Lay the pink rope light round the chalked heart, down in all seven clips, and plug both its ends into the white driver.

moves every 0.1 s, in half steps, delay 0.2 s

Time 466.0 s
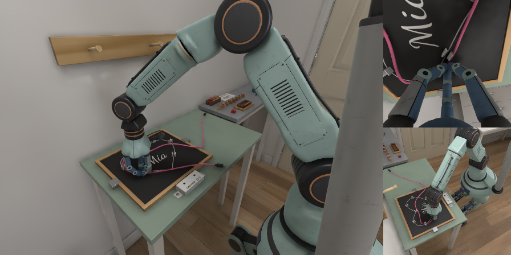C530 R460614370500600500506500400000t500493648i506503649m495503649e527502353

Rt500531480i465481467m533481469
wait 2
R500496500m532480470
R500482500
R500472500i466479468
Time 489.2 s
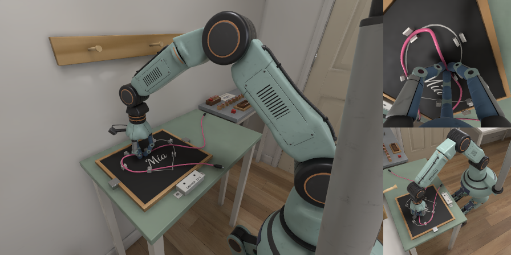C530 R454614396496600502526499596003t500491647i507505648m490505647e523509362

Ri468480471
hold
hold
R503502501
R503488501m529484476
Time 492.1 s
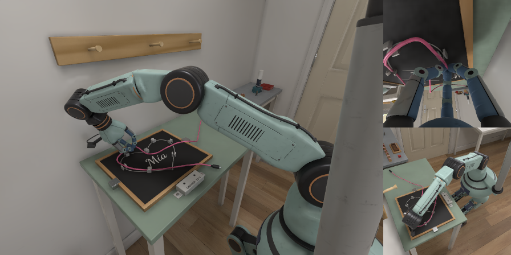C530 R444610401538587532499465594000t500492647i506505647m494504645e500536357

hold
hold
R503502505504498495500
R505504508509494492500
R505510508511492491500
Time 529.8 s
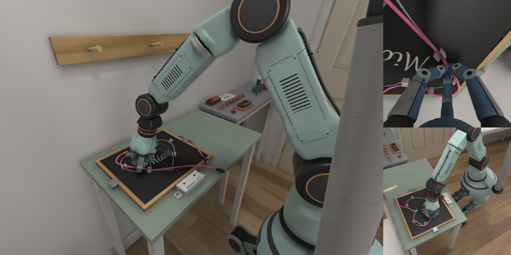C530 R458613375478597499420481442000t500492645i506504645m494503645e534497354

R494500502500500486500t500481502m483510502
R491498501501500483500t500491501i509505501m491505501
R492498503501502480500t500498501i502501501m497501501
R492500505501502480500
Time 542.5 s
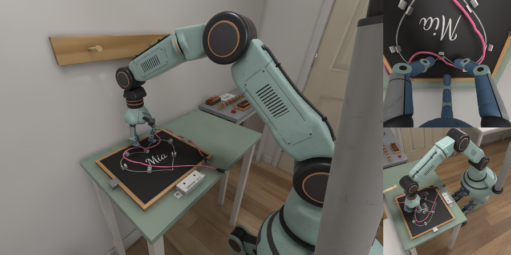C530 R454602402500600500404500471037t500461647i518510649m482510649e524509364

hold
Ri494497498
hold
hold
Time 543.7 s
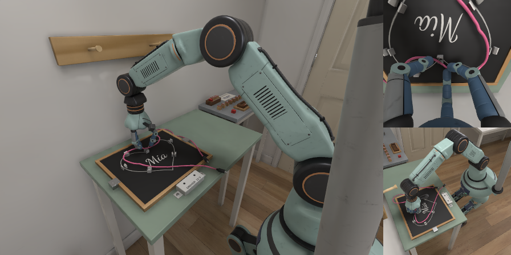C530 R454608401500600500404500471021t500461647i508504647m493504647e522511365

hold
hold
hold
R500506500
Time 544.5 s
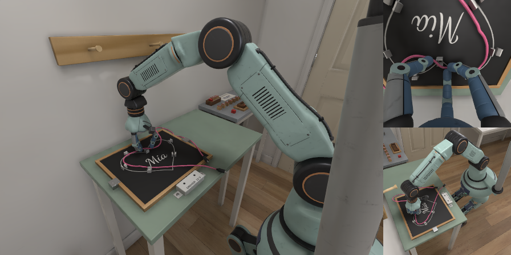C530 R454611401500600500404500472022t500460647i508504647m493504647e522511365

R500508500
R500508500
R500508500
R500508500
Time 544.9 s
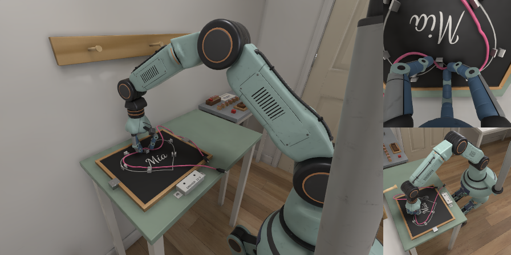C530 R454612401500600500404500472021t500461647i508504647m493503646e521512365

hold
R500506500
hold
hold
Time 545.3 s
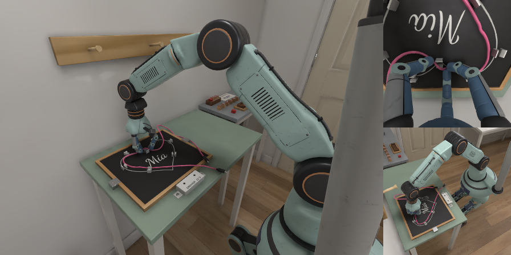C530 R453613402500600500404500472020t500462646i508503647m494503646e521512365

hold
R502496499
R502484499
R500472500
R498464501500494500500
R501468504500466500500
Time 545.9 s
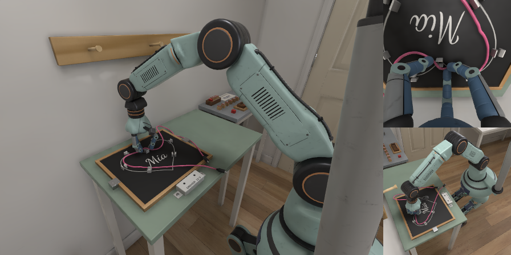C530 R454610401500600500404500472022t500461647i508504647m493504647e522511365

R504476509498436501500
R504484509498440501500
R503492505500468500500
hold
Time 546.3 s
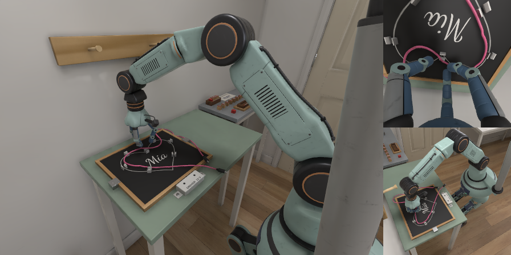C530 R454604403500600500417500444022t500461647i508504647m492504647e524509365

hold
R480502480501524502500t500508500i511506500m489506500
R458504461502548503500t500512500
R449504452502558503500t500512500
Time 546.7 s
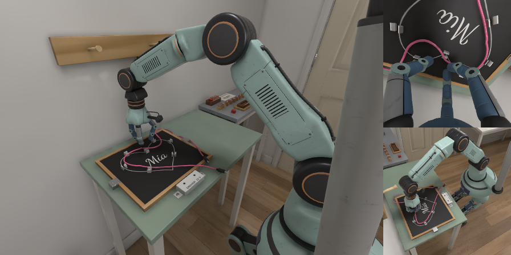C530 R453604402499600500418500443022t500462647i509505647m491505647e523509364

R452508452502556503500t500512500
R454524456499540503500t500504498i493496496m507496496
R459540462498522501500t500504500i500501500m500501500
R476530478t500502500
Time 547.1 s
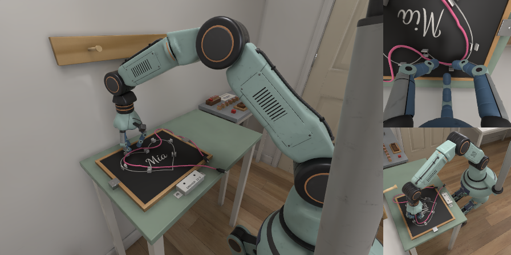C530 R444605392498600502403498475027t500476647i518510647m482510647e518513360

hold
R500498500500500500500
hold
Ri501500500m499500500
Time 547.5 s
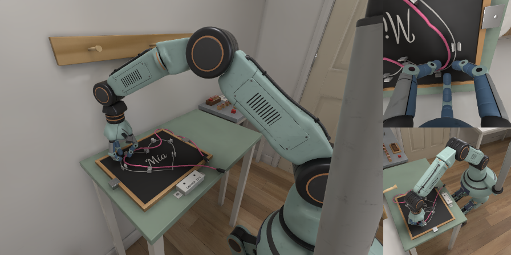C530 R439610388498600501402498481025t500479646i517510646m483510647e515516360

R500502500i499499500m501499500
R500508500499504498500t500501500i500499500m500499500
R500514500498508497500m500500499
R500516500499508498500m499500500
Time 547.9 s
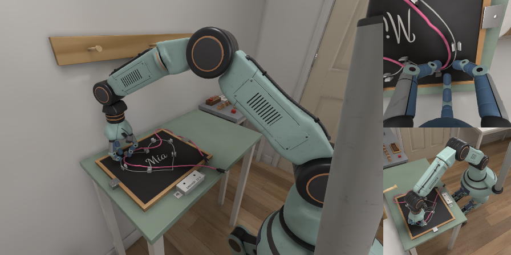C530 R439611388499600501402499482025t500479646i517510647m483510647e514516360

R500514500499504498500i500501500
R500512500
R500508500
R500504500
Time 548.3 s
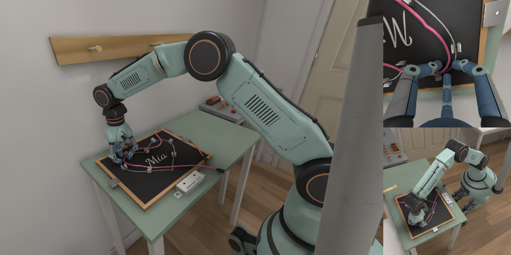C530 R439614388500600500401500486025t500480646i517510647m482510647e513518361

hold
hold
Rt500504500i496497500m504498500
R500504500
Rt500504500i496497500m504498500
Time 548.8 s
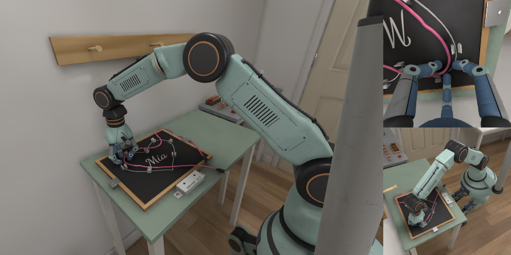C530 R439614389500600500401500486024t500480646i517510647m482510647e513518361

Rt500504500i496497500m504498500
Rt500504500i496497500m504498500
Rt500504500i496497500m504498500
Rt500504500i496497500m504498500
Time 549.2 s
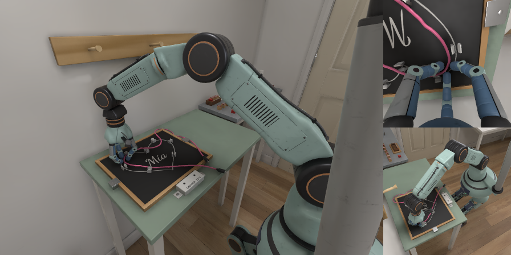C530 R439614388500600500401500486013t500486646i512507647m487507646e513518361

Rt500504500i496498500m504498500
R500502500t500504500i495498500m504498500
Rt500505500i495497500m505498500
Rt500506499i494497499m505497499
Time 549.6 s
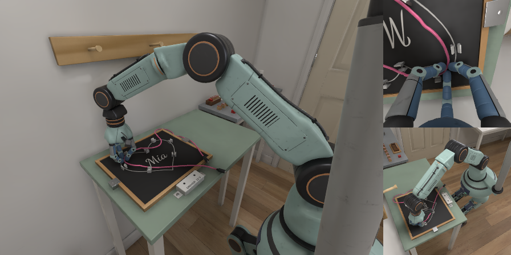C530 R439614388500600500401500486006t500489647i509505647m490506647e513518361

Rt500507499i493496499m506497499
Rt500508496i490494495m509495495
Rt500518490i478487485m522487486
Rt500528482i468481473m532481474
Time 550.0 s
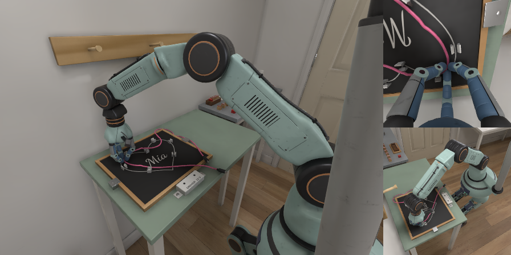C530 R439614388500600500401500486004t500490648i508505649m491505648e513518361

Rt500529481i466480469m533481472
hold
Rm527483475
hold
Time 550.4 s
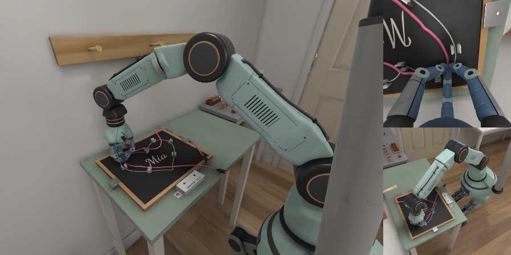C530 R439614388500600499401500486000t500493647i507507649m497503645e513518361

hold
R498492501
R496472498
R496464486i467478469
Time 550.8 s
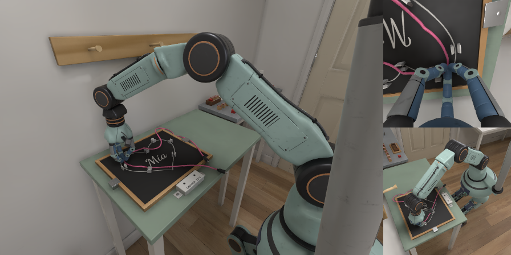C530 R439613388500600499401500486000t500493647i507507649m497503645e513518361

R498470471500498500500
R499490469500496500500
R499506479
R501510490
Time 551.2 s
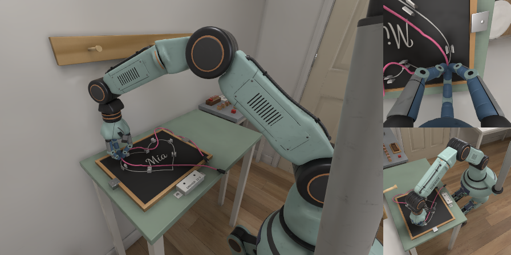C530 R438608383500600500401500484000t500493647i507507649m497503645e515515358

R501506497
hold
hold
R496488501500512500500
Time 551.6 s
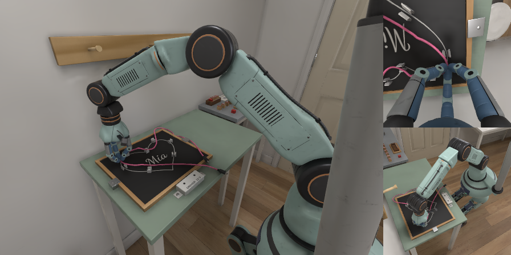C530 R438609382500600500401500484000t500493647i507507649m497503645e514515358

R493474500502524499500
R490468499502530499500
R490472499500532500500
R494482499500532500500
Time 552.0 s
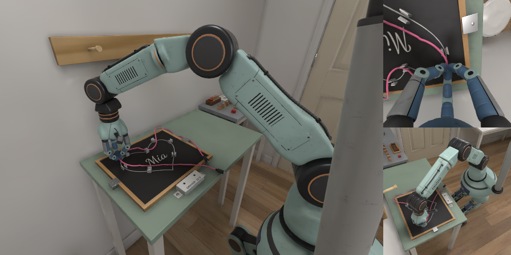C530 R437604382500600500400500501000t500493647i507507649m497503645e514515357

R500490500500530500500
R503496498500530500500
R503498498500530500500
R503498498500530500500
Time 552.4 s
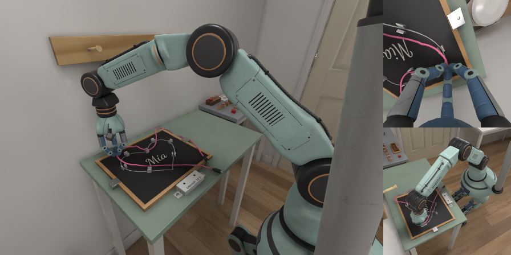C530 R437602382500600500402500522000t500493647i507507649m497503645e515514357

R502498499500528500500
R502500499500516500500
R500500500
hold
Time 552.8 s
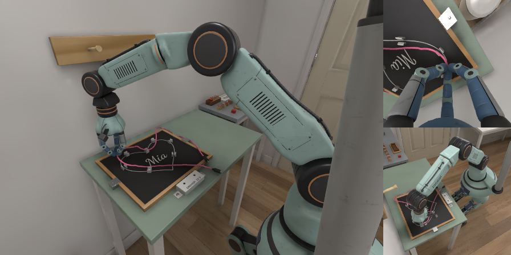C530 R437601382500600499408500539000t500493647i507507649m497503645e515514357

hold
R503510501
R504520502
R504524502500498500500
R504524502500496500500
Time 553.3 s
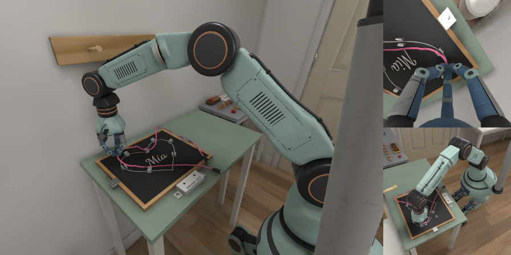C530 R438603382500600499408500539000t500493647i507507649m497503645e515514357

R506524501500496500500
R504522502
R503514501500498500500
hold
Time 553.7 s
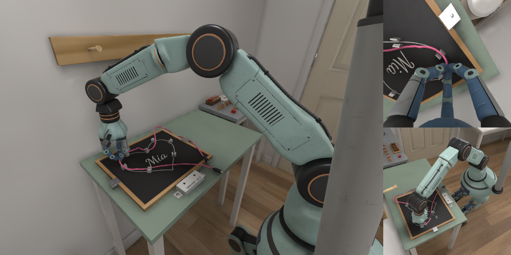C530 R438608382500600499407500537000t500493647i507507649m497503645e514515358

R500500500
hold
hold
R498502504
R497504507503500501500
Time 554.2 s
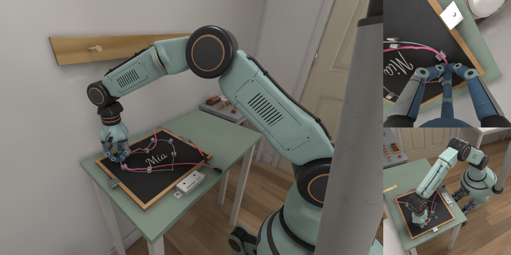C530 R438609382500600500407500537000t500493647i507507649m497503645e514515358

R496508505505500504500
R497510502504500507500
R498512501507500507500
R500514500508500509500
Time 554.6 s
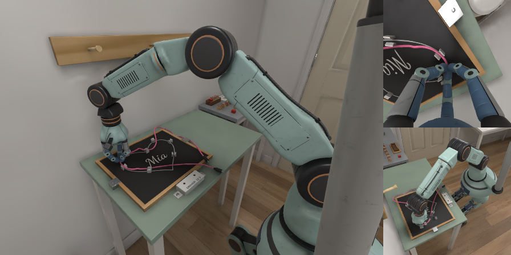C530 R438610383497600502407497537000t500493647i507507649m497503645e514515358

R502514499509500511500
R503512498509500511500
R503508498
R502504496
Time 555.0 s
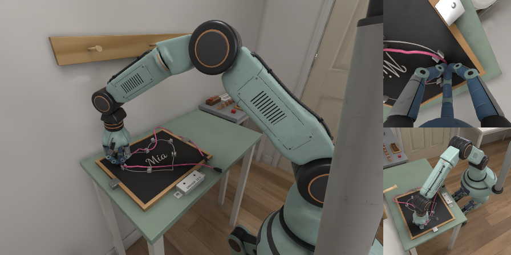C530 R438614383490599509408487536000t500493647i507507649m497503645e517512356

hold
hold
hold
R503502501498500497500
R506502501495500496500
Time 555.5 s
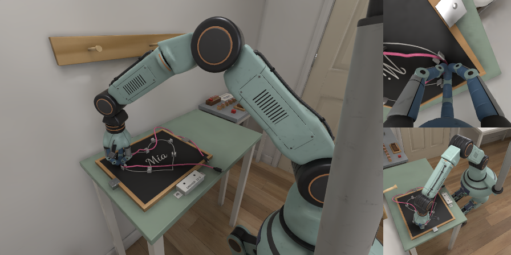C530 R438614383490599509408487536000t500493647i507507649m497503645e517511356

R507504503495500496500
R507504503497500495500
R506504501497500495500
hold
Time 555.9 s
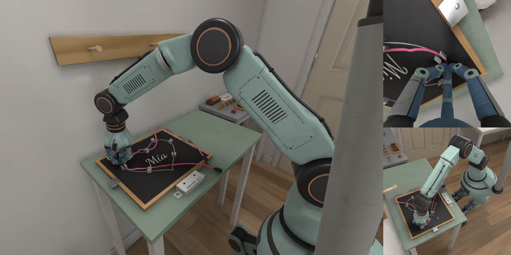C530 R439614384493600506407491536000t500493647i507507649m497503645e517512357

hold
R499502503499500498500t500526482i467478470
R498500504498500497500t500517488i476484479m518488484
R496500505497500495500t500500496i496495492m499499496
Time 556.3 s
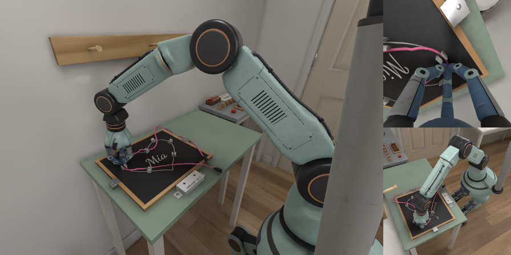C530 R439614384493600505407492536000t500493647i507507649m497503645e516513357

R494500506497500495500t500487499i510503497m486507501
R494500506497500495500t500486500i513505498m483509502
R493500504497500495500t500487500i516508502m484509503
R492498505495500496500t500495501i508504502m492504502
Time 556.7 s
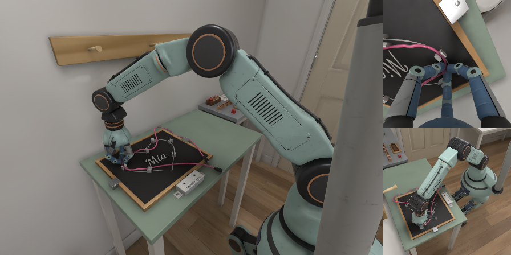C530 R438614385497600503407496537015t500482646i512507645m487508645e514516358

R492496505495500496500i502501501m498501501
R493492504t500502500
R497484502m502499500
R500470500t500501500
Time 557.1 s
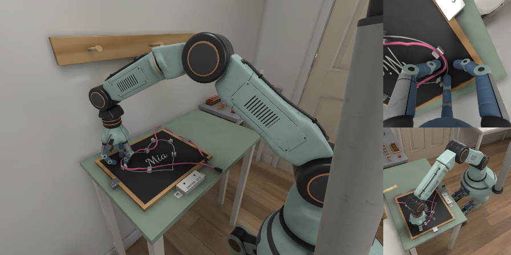C530 R437613386500600500407500537030t500477647i520511647m480512647e512518359

R506462498501506502500
R534474494505532511500
R567488490509558521500
R584494486504570517500
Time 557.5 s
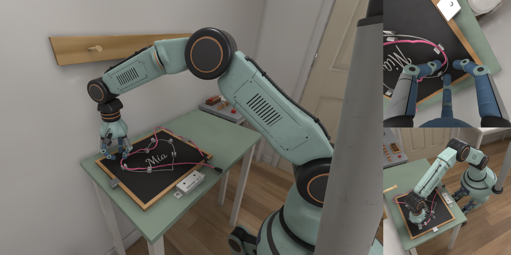C530 R439607385496600502411496546028t500478647i519511646m481511647e517512358

R584496486496572505500
R579498489493570500500
R579500489492568498500
R582514487491552494500
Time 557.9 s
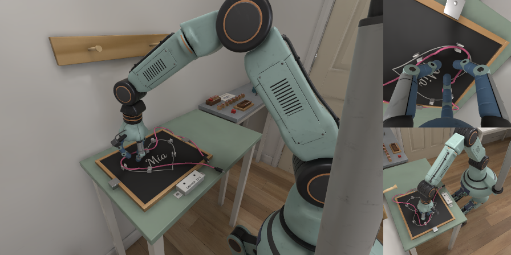C530 R457606383491599505447491584028t500478647i519511646m481511647e532499355

R576528489492530488500
R548522493495514489500
hold
R502502499499500498500
